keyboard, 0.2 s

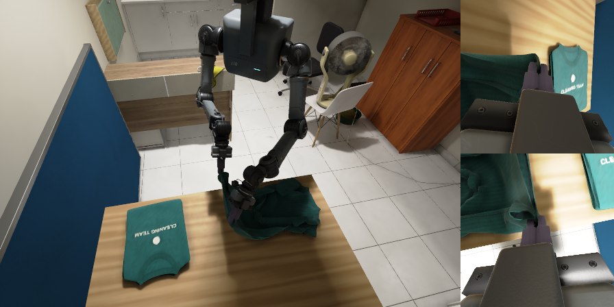R -39 864 657, -4 81 -59, -98 -16 -14, 4. L 14 866 403, -42 67 -61, -85 -53 0, 5. Base. Camera 1838, 1 75 67, 100 -1 0

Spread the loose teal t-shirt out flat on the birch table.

R> d9 w5 e1 x4 L> d5 w5 e1 x5 B 9 -11 0.6
